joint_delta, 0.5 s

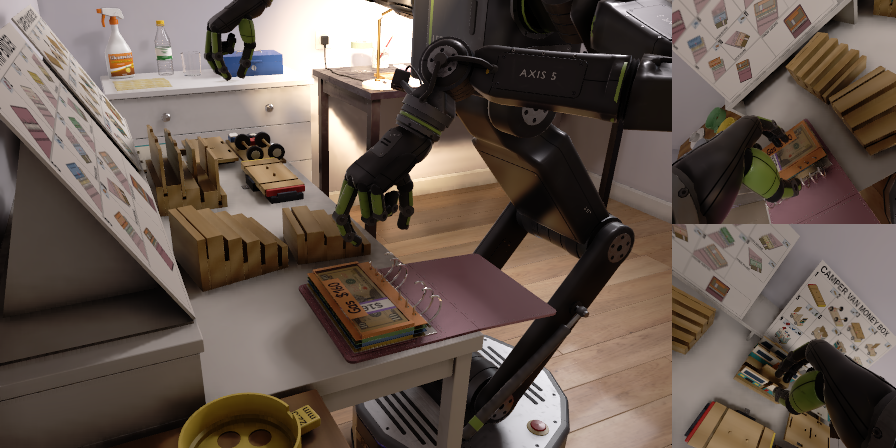R joints 110 57 -100 127 -113 79 -104, 448 -200 248, 0 0 -100, 100 -6 0, 12, tips 15 34 124, 23 60 126, 6 61 125, -10 40 66, -21 39 59. L joints 47 71 -58 131 49 -73 55, 395 254 103, -11 0 -99, -99 9 11, 57, tips 15 -11 124, 24 -83 125, 6 -83 125, -10 -40 66, -22 -39 59. Torso joints 384. Base. Camera 752 850 418, -40 -82 -41, -90 44 0

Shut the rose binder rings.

R500500500499500500500499t500501500i499500500m500500500r500500500l500500500 L429517472561345525596500t500500500i499500500m500500500r500500499l500500500 B500500500
